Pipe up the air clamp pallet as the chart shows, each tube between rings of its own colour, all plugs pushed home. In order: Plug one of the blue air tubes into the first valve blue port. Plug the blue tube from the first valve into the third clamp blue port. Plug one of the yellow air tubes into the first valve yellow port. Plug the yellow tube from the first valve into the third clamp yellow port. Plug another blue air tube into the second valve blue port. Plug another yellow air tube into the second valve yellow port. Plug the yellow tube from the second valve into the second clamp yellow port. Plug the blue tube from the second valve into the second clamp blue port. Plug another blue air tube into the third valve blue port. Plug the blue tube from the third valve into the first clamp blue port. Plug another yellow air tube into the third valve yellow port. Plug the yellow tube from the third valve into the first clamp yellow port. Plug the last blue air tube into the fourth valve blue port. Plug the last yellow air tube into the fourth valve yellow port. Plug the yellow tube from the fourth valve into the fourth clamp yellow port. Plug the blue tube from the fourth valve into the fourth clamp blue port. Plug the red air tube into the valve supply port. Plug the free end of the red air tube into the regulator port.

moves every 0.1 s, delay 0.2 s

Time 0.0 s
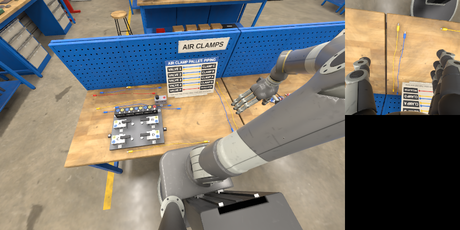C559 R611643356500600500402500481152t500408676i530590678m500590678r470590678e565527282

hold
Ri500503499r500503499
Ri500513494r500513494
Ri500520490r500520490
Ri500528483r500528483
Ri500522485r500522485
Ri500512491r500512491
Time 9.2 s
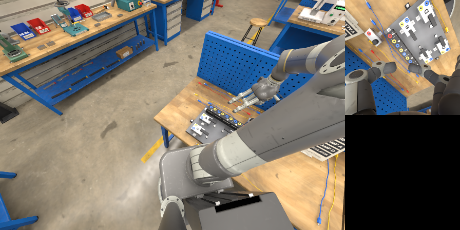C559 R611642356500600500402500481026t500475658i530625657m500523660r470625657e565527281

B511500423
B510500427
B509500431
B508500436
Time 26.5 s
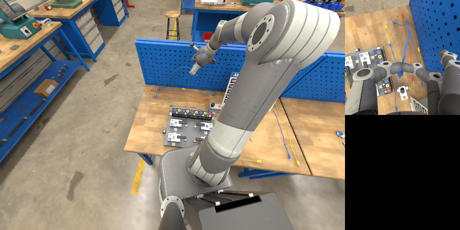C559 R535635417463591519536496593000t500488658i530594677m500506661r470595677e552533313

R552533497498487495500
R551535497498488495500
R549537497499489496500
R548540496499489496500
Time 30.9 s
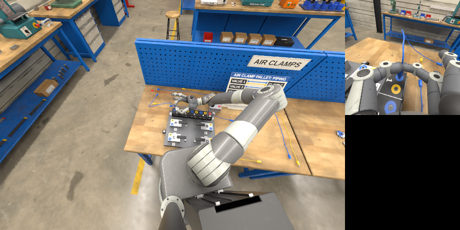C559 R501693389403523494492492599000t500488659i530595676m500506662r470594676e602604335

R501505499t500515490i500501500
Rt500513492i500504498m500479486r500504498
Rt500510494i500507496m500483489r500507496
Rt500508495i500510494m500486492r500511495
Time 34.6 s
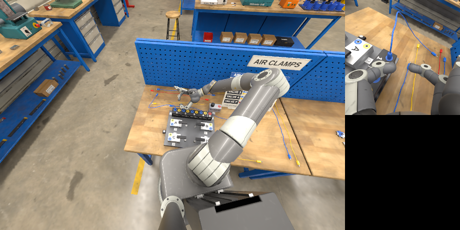C559 R509694404421561489470478593026t500474658i530625657m500524660r470625657e585584343

R469505541510487477500
R463507538512487477500
R458509534513487477500e437497520
R456511529513487478500e437501515
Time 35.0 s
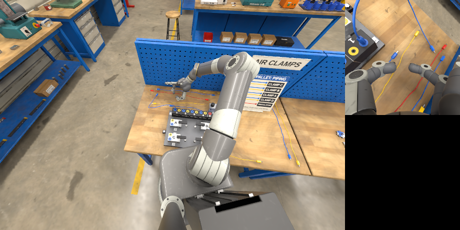C559 R497696422449585486444480581026t500474658i530625657m500524660r470625657e557579356

R455514525514487479500e432502511
R452515523515486480500
R449517520516485480500
R452519517517485482500
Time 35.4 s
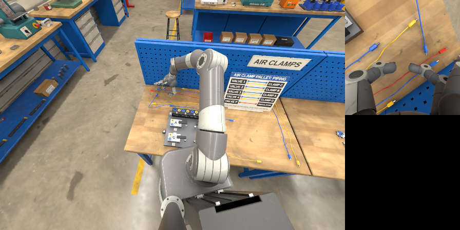C559 R478702433480598496424487564026t500474658i530625657m500524660r470625657e529581361

R457520513516486485500
R467518509513488489500
R478514505509491493500
R489509502506494496500
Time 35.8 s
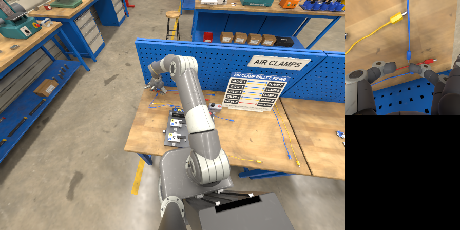C559 R461710440501599515411494545026t500474658i530625657m500524660r470625657e504587360

hold
hold
R500500500
hold
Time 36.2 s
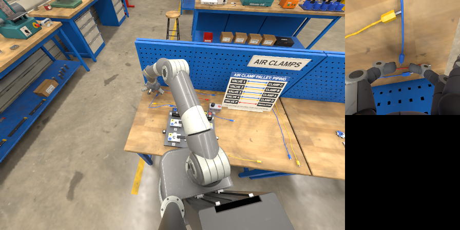C559 R458713441503598520408495540026t500474658i530625657m500524660r470625657e500588359

hold
R499506498500501500500
R497513495500503500500
R495518492500503500500
R496519492500503500500
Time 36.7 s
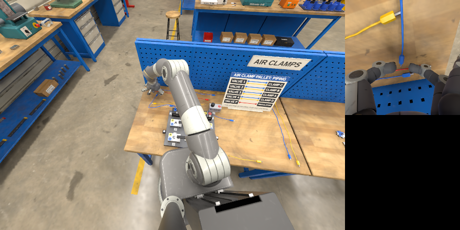C559 R457716440504598520409495542026t500474658i530625657m500524660r470625657e498590359

R498516495
R499511499
R500505500
hold
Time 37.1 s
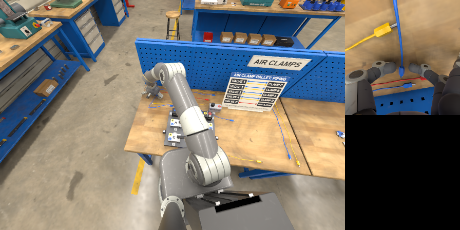C559 R456722437505598520410495544026t500475657i530625657m500524660r470625657e496593359

R499502499t500503501m500496500
Rt500504501m500495500
Rm500495500
Rt500503501m500495500
Rt500503501m500495500
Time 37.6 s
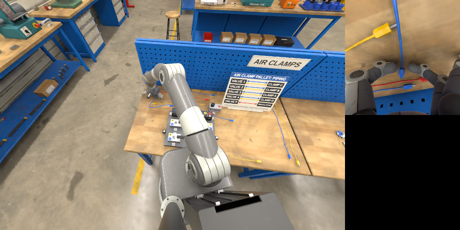C559 R456722437505598520410495544020t500477657i530625657m500520660r470625657e496594359

Rm500495500
Rt500503500m500495500
Rt500504500m500495500
Rm500495500
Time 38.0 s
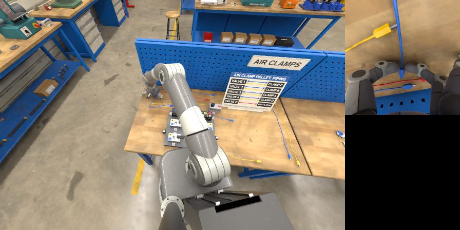C559 R456722437505598520410495544011t500480658i530625657m500515660r470625657e496593359

Rt500504501m500495500
Rt500504501m500496500
Rm500495500
Rt500504500m500495499
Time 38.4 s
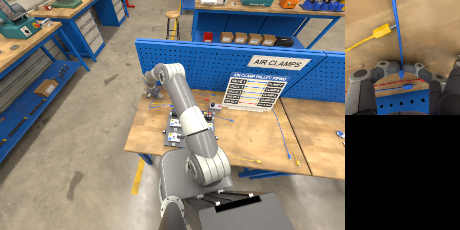C559 R456722437505598520410495544002t500484657i530625657m500509660r470625657e496593359

R500502500t500504500m500494499
Rt500505500m500498499
R501502500t500509495i500498502m500485490r500498502
Rt500518488i500495504m500471478r500495504
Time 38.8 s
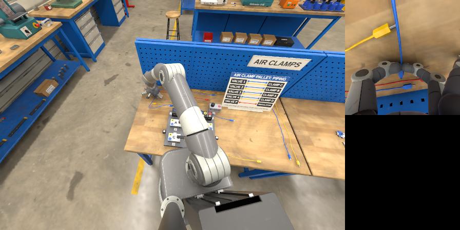C559 R456722438504598520410495544000t500486658i530625657m500507661r470625657e496593359

Rt500524481i500491507m500462465r500491507
Ri500492507r500492506
Rt500523483i500492506m500463467r500492506
Ri500492506r500492505
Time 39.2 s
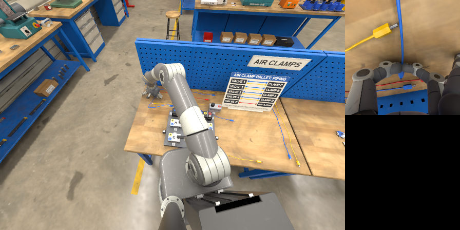C559 R456723437504598520410495544000t500489657i530619662m500506660r470618663e496593359

Rr500492505
Ri500492506r500492505
Rr500492505
R501502500r500492505
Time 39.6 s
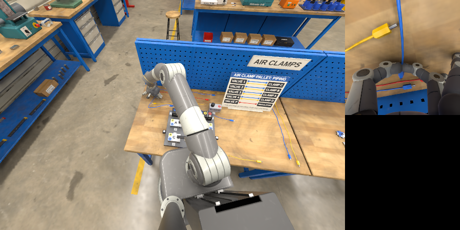C559 R456723438503598520410494544000t500489657i530617663m500506660r470608669e497593359

Ri500492506r500491504
Rr500494503
Rr500495502
R501501500i500492506r500496502
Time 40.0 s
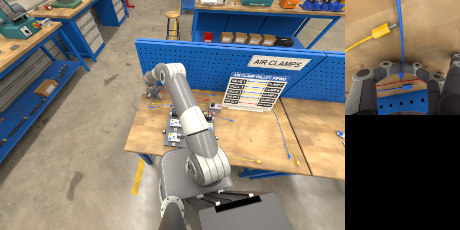C559 R456723438503598521410493544000t500489657i530616664m500506660r470599674e497593359

R501496500
R501489500
R501481499
R500476499t500521485i500498501m500466471r500497501
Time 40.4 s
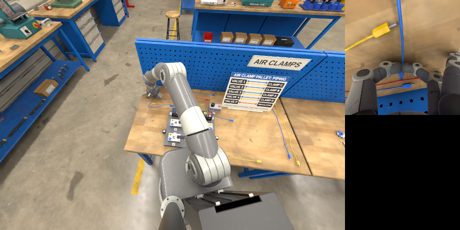C559 R456720437503598520410494544000t500489657i530609670m500506660r470595676e497591359

R500477500t500518488i500496502m500470477r500493503
R501484500t500515490i500496502m500474481r500492503
R500492501t500512493m500478486
R500497500t500511493i500505497m500480487r500500499
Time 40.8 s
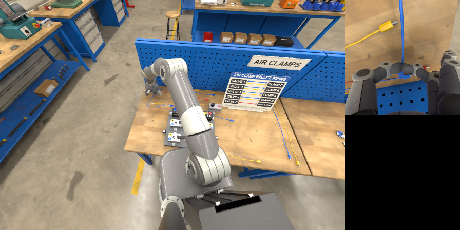C559 R456711437504598520410495544000t500488657i530600675m500506660r470589678e498585357

Ri500509495r500504498
Rm500479486r500506498
Ri500507495
R500500499r500503499
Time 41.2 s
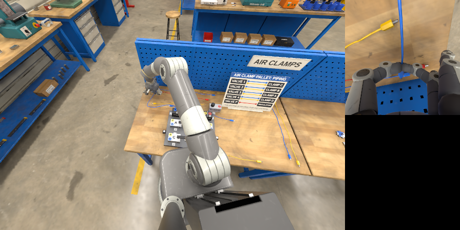C559 R456710437504598520410495544000t500488658i530603673m500506661r470591678e498585357

R500499493498498498500i500503498
R501497486496495495500
R501494475493491492500r500501500
R502492465490488490500t500513491m500478484
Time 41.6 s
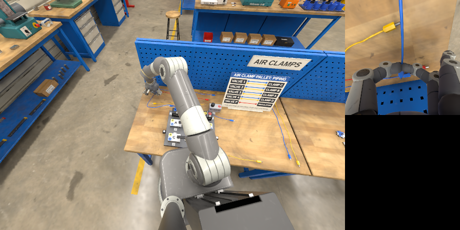C559 R456710434507598518409499541000t500488658i530603673m500506661r470593677e497584356

R502490457487485487500t500516490m500474481
R504489450485482485500t500518488m500471477
R503489448483481485500t500520485m500468473
R504488447481482486500t500522483m500465469
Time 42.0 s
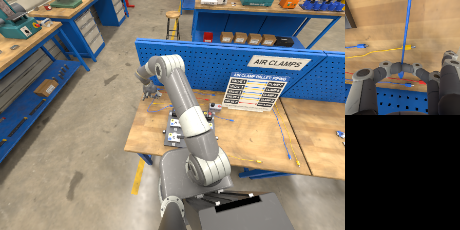C559 R458706416523597504404522517000t500488658i530605673m500506661r470594677e492579352

R505488447480482486500t500524481m500462465
R506488447480481486500
R506488447480481487500t500524482e484500491
R507488448480482487500m500463466e485501491
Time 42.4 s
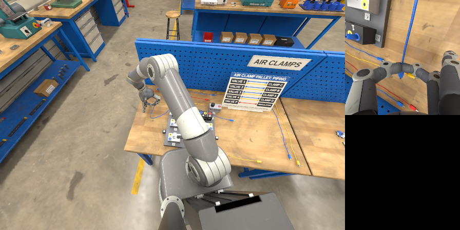C559 R461700392544589487411541480000t500488657i530605672m500506660r470594677e485576347

R509488448479483487500
R510488447478483487500
R513489447477484488500
R517490448476485488500
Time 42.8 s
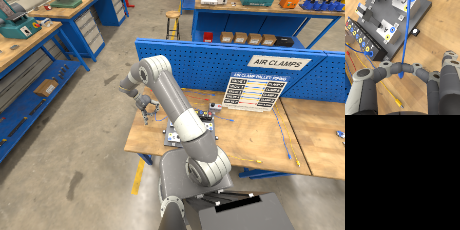C559 R465694369564573477429544445000t500489657i530605672m500506660r470594677e479575342

R522490449475487489500
R526492449475490490500
R532496452474494491500
R536500456474499492500
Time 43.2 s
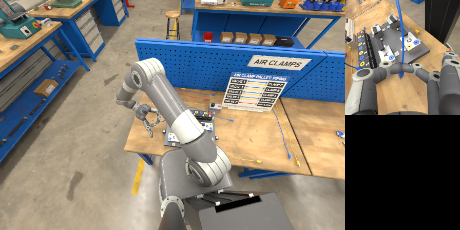C559 R475690346579552469449528419000t500489657i530605672m500506660r470594677e474576339

R534503465478503493500
R530505473482504495500
R523505480487504496500
R516503485491504497500
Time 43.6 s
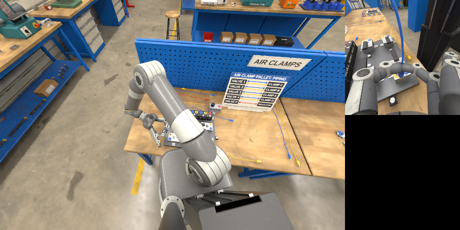C559 R489690330583532454450505413000t500489658i530605672m500506660r470594677e476582344

R508502492t500523483m500464468
Rt500520486i500501499m500467473r500496501
Rt500517488i500498501m500471478r500493503
Rt500514491m500476483
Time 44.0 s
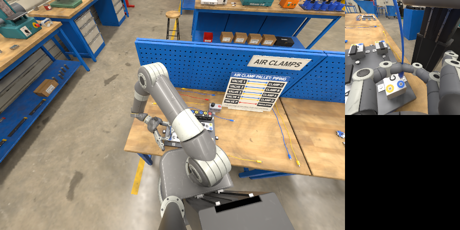C559 R494691326582526449447499415000t500488658i530604673m500506660r470593677e477584346

R500500501499500500500t500512492i500503498m500479486r500497501
Ri500506496r500502499
R498503502t500512492i500507496r500504498
R495506503499500500500i500507495r500505498
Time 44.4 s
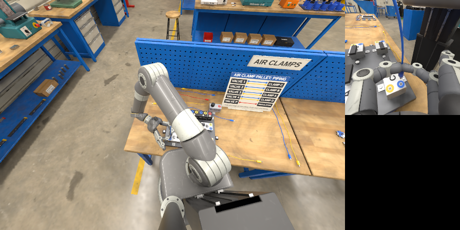C559 R494691326582525449447499415000t500488658i530600675m500506661r470588679e477585346

R494507503498500499500i500507496
R495507502r500503499
R498507501
R502506499
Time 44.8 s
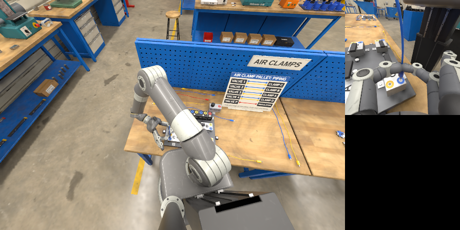C559 R491694327582523448447498415000t500488658i530604673m500506661r470593677e475589347

R503506498
R503505498
R502505499
R501504500
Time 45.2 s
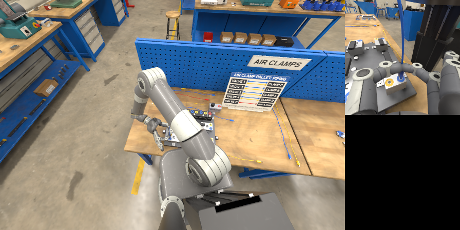C559 R492696327582523448447498415000t500488658i530606672m500506661r470594677e475591347

R500504500
R500504500t500515490m500476482
Rt500517489m500472479
R500502500t500519486m500469475
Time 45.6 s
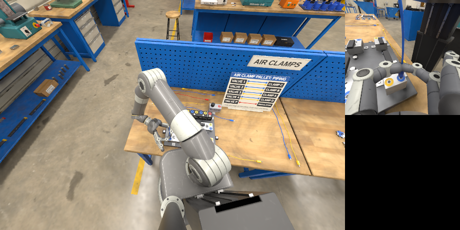C559 R492698327582523448447498415000t500488658i530606672m500506661r470594677e475592348

Rt500521484m500466471
Rt500523482m500464467
R500501501499500501500t500524481m500463465
R500502501499500502500
R500503500499500504500
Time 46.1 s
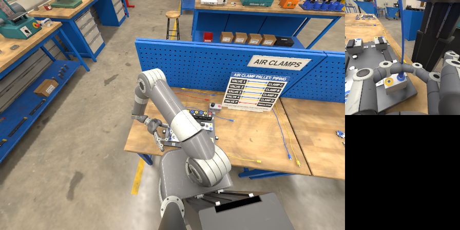C559 R492698327582523448447498415000t500488658i530606672m500505660r470594677e475593348

R500503500499500505500
R500504501499500505500
R500505501499500505500
R500505500499499506500
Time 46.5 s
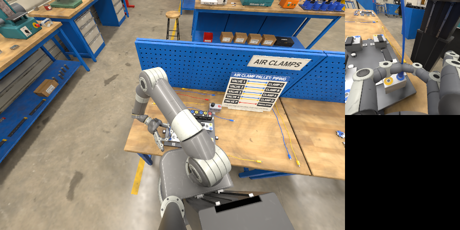C559 R492698327581527448447494415000t500488658i530606672m500505660r470594677e477591349

R500506501499499506500
R500506501499500506500
R500506500499500505500t500524482m500463467
R499506500499500505500t500522484i500502498m500465470r500501499
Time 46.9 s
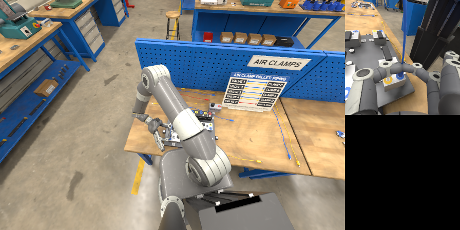C559 R492699327579533448448489415000t500488658i530606672m500505660r470594677e480588350

R499509501t500520486i500503498m500468474r500503499
R499512501t500518488i500504497m500470477r500504498
R498512501t500516489i500507496m500473480r500506497
R498512501t500514491i500507495m500476483r500506497
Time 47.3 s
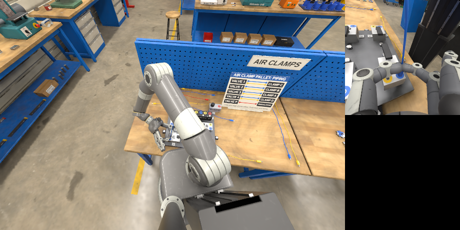C559 R492700327577536447448486416000t500488657i530605672m500506660r470596676e481587351

Rt500512493i500507495m500479487r500507496
Rt500510495i500504497m500483490r500507496
Rt500508495i500501499m500485491r500506496
R498508501t500503497i500503498m500492494r500508495
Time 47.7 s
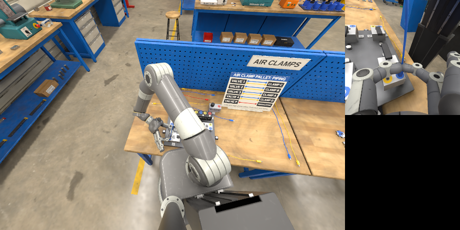C559 R492700327576537447448486416000t500488657i530612667m500506660r470603672e481587351

R498504501t500494500i500508493m500507498r500513492
R498501501t500487501i500511491m500516500r500513490
R498499502t500486501i500508493m500518501r500512490
R499499502t500488501i500509492m500516502r500505495
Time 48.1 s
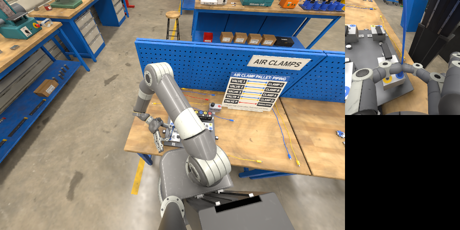C559 R493700327577537447449486415000t500486657i530617664m500508658r470616664e482586350

R500498501t500495500i500505496m500506501r500508493
R494498504t500499500i500504496m500501500
R486499510500500501500i500502498r500505496
R477499519501499503500r500502498
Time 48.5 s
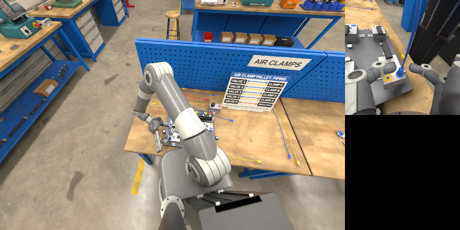C559 R492699328577537447449485415028t500474658i530624658m500525660r470621660e482586350

R472499529502498506500
R473501542504496513500
R478504553506493521500e517488506
R482506559507492525500
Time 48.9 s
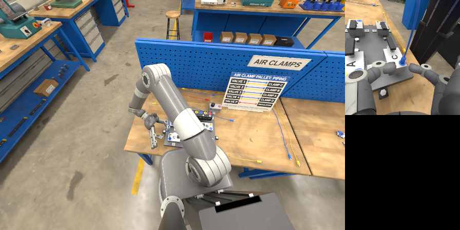C559 R481699338575544450452483414027t500474658i530625657m500524660r470625657e480586349

R484507560507492527500
R483507560508493528500
R484508560509494529500
R486509560510494530500
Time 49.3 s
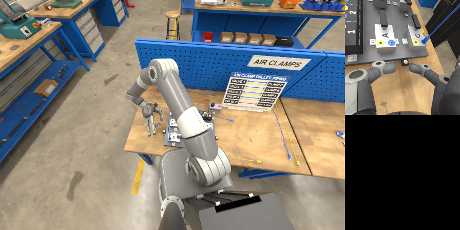C559 R472702364558573463470477407027t500474658i530625657m500524660r470625657e492580353

R486511560510494530500
R485512560511495531500
R485512558511496530500
R488512551510496527500
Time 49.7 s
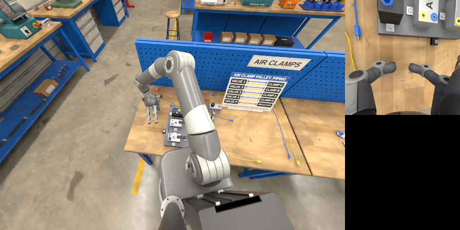C559 R465707391523595478488480403027t500474658i530625657m500524660r470625657e510579359

R490511544509496524500
R492509532507498518500
R495506521505499512500e525516506
R497503509503499507500
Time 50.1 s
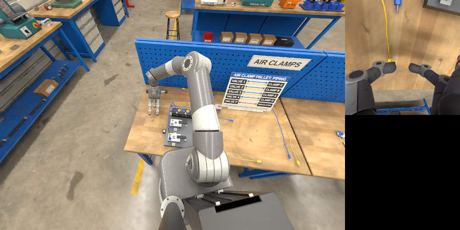C559 R459712412488599491499491400027t500474658i530625657m500524660r470625657e526587363

R500501503
hold
R499501499
R500502499
